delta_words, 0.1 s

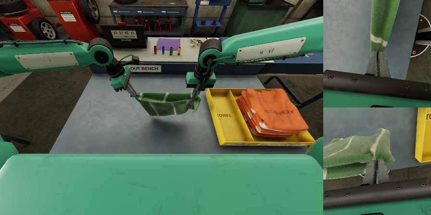R 161 404 344, 0 100 0, 100 0 -1, 7. L -137 396 352, 30 95 -1, -4 0 -100, 3. Base. Head 0 56. Camera 1496, 0 83 56, 100 0 0

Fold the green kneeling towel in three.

R right 3 tipaway 0 close 1 L right 3 tipaway 0 close 3 B503523500
